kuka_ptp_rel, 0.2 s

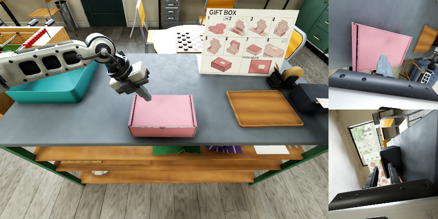R joints -4 40 35 51 -44 44 -17, 425 -666 913, 99 -12 -6, -6 1 -100, 28. L joints 76 38 -85 97 -88 63 54, 464 58 976, 4 -47 -88, -3 -88 47, 0. Torso joints 480. Base. Head 0 52. Camera 115 0 1347, 62 0 -78, 0 -100 0

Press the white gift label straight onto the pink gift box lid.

R: PTP_REL {A1 5.65, A2 1.09, A3 -2.85, A4 -4.98, A5 -0.73, A6 0.34, A7 -1.17}
L: PTP_REL {A1 0.01, A2 0.07, A3 0.00, A4 0.13, A5 -0.04, A6 -0.01, A7 0.07}
L: GRIP(0.3)
